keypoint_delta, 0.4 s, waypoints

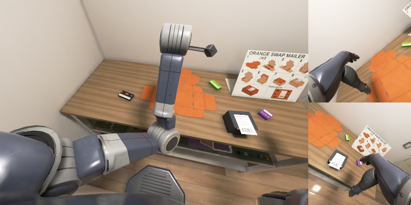R 544 311 142, 0 100 0, 20 0 98, 96, tips 15 -12 123, 21 106 124, 4 106 125, -13 107 122, -28 104 102. L 98 280 455, 1 94 34, -26 34 -91, 96, tips 15 12 123, 21 -106 124, 4 -106 125, -13 -107 122, -28 -104 102. Base. Head 12 53. Camera 613, 0 80 60, 100 0 0

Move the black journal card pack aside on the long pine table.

R500500500 L451520562466496527491486514 B500500500
